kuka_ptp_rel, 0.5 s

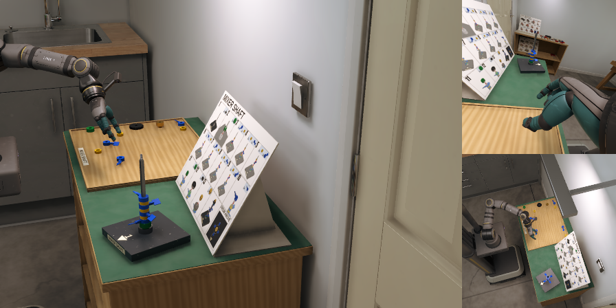R joints -78 71 -94 120 36 51 98, 449 -86 137, 46 -21 -86, -41 -91 0, 30, tips 12 10 105, 13 69 105, 5 36 62. Torso joints 507. Base. Camera 212 -1771 760, 30 87 -38, 94 -33 0

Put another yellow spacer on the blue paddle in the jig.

PTP_REL {A1 -13.72, A2 -0.26, A3 2.93, A4 -1.64, A5 1.37, A6 -2.82, A7 -0.79}
GRIP(30.0)
